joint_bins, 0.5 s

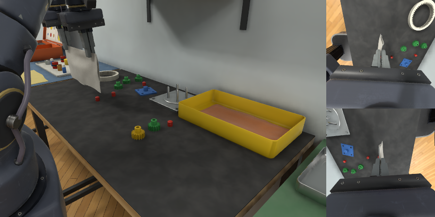R joints -39 51 20 74 -33 74 -20, 413 156 1006, 9 -1 -100, -99 6 -9, 2. L joints 34 11 26 102 -27 62 -91, 422 336 1005, 9 -1 -100, 99 -5 9, 3. Torso joints 497. Base. Camera 60 -515 1144, 64 65 -41, 71 -71 -1

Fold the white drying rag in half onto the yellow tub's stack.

152 88 125 181 125 106 118 2 94 129 140 147 118 121 183 12 128 128 128 128
